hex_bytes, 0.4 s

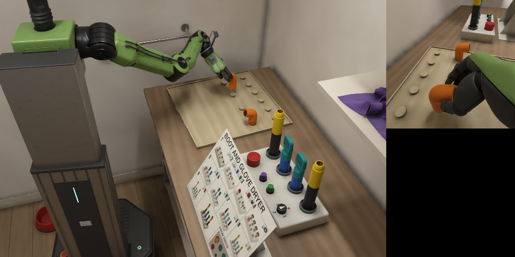R 147 1062 1564, 49 85 21, 32 5 -95, 30, tips 15 25 124, 24 69 125, 6 70 125, -10 40 60. Base. Camera 1187, -1 67 75, 100 2 0

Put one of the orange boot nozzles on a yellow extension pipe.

A4653D56C9BB75A552D7C8088457E18027D37EF8037D67E980080D7E7800800800
